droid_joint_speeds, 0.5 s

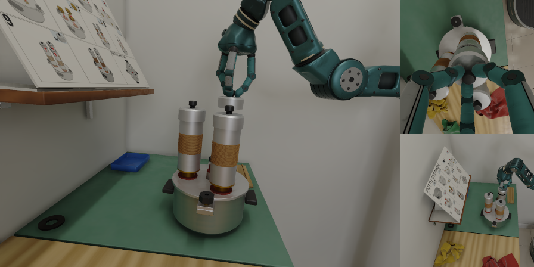R joints -8 79 63 -36 -110 -147, 661 21 335, 4 -3 -100, -68 73 -4, 14, tips 0 -13 152, 15 8 152, -14 8 152. Torso joints 576. Base. Camera 719 571 341, 3 -97 -22, -100 -4 7

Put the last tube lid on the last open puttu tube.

[0.00, -0.05, 0.03, 0.00, 0.01, 0.01, 1.00, 0.000, 0.000, 0.000, 0.000, 0.000, 0.000, 0.000, 0.000, 0.000, 0.000, 0.000, 0.000, 0.000]
